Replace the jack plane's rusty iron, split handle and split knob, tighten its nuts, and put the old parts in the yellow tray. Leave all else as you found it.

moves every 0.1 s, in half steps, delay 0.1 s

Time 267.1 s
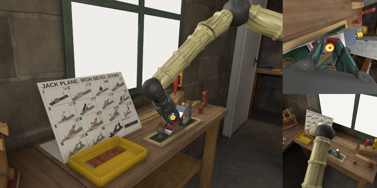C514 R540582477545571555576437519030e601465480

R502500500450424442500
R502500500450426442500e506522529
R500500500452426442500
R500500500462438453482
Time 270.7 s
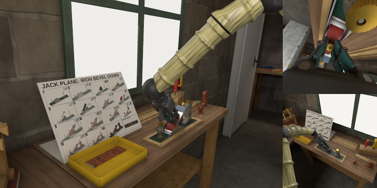C514 R540583477544571555422501563018e596459413

R502500500511516513500
hold
hold
R500500500500500498510
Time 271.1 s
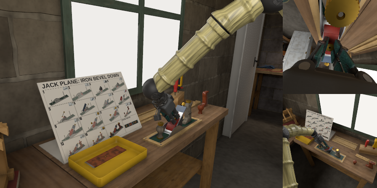C514 R540583477544571555431488572018e596459414

hold
R500498500
hold
R500498500491486491500
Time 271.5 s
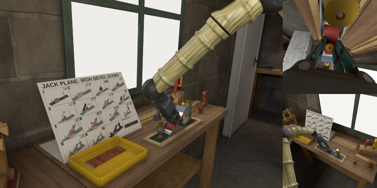C514 R540583477545571555431488572029e596460414

R500500500470456468500
R500500500456432448500
R502500500451422440500
R502500500449422440500e502484576
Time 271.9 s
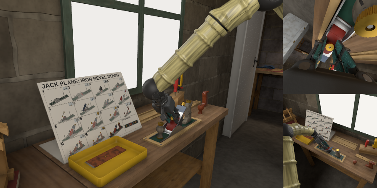C514 R540582477544571555412524541029e596457421

R500500500449422440500
R500500500449420440500
R500500500449420440500e502496576
R500498500449422440500
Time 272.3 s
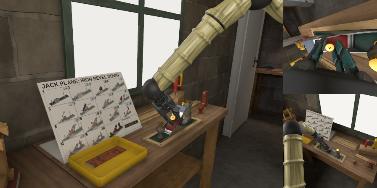C514 R540583477544571555430565472029e597454436

R500500500449422440500
R500502500449422440500e505508569
R500500500451422438500
R500500500451422438500e505516565
